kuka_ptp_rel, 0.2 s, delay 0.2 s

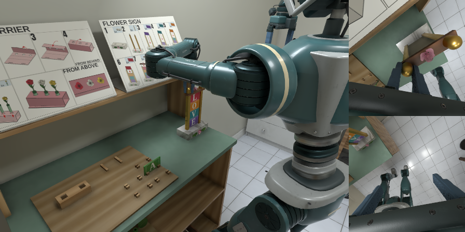R joints 143 51 -113 113 -53 97 -123, 354 -219 465, 0 0 -100, 0 -100 0, 110. L joints 88 26 -87 80 -92 91 -153, 531 112 256, 0 -1 -100, -46 -89 0, 23. Torso joints 446. Base. Camera -320 621 639, 79 -40 -47, -45 -89 1

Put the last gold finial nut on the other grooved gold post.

L: GRIP(0.0)
